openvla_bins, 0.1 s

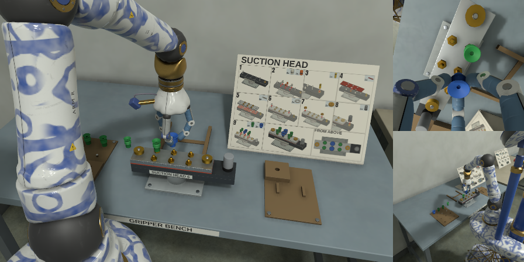R -64 15 824, -2 81 59, 25 -56 79, 24, tips 0 -20 146, 18 10 146, -17 10 146. Base. Camera 1494, 1 -81 -59

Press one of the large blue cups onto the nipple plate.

129 129 129 129 129 129 16 128 126 129 130 129 129 126 129 129 128 128 128
